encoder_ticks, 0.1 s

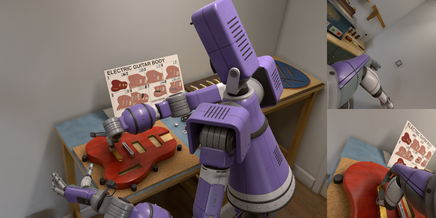R joints 78 -13 -74 48 21 -102 114, 543 51 68, 0 0 -100, 51 -86 0, 5, tips 17 32 107, 18 60 108, 7 45 63, -10 42 56. L joints 6 26 48 115 83 -51 54, 430 432 309, 72 -70 1, -69 -71 12, 96, tips 15 12 123, 21 -106 124, 4 -106 125, -13 -107 122. Torso joints 491. Base. Camera -185 1080 1181, 35 -74 -58, -89 -46 5
2939,1904,1202,2591,2286,885,3351,5,17,32,107,18,60,108,7,45,63,-10,42,56,2112,2346,2599,3356,2994,1472,2667,96,15,12,123,21,-106,124,4,-106,125,-13,-107,122,491,0,0,2048

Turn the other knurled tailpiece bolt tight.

2948,1929,1167,2631,2317,897,3341,4,17,32,106,18,60,108,7,45,62,-10,43,56,2112,2346,2598,3356,2993,1472,2667,96,15,12,123,21,-106,124,4,-106,125,-13,-107,122,491,0,0,2048
